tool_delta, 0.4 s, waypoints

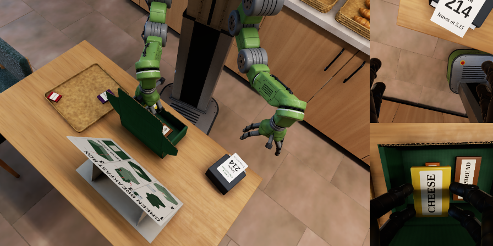R -40 951 570, -1 100 1, 77 1 -63, 45, tips 18 -30 147, 18 31 147, -18 31 146, -18 -30 146. L 419 912 427, 0 100 0, -91 0 41, 126, tips 18 74 147, 18 -74 147, -18 -74 147, -18 74 147. Base. Camera 1084, 11 88 47, 99 -12 0

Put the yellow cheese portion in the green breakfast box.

R501579519499499501486t500509498i500486497m500487497r500512497 L500499500 B500500500
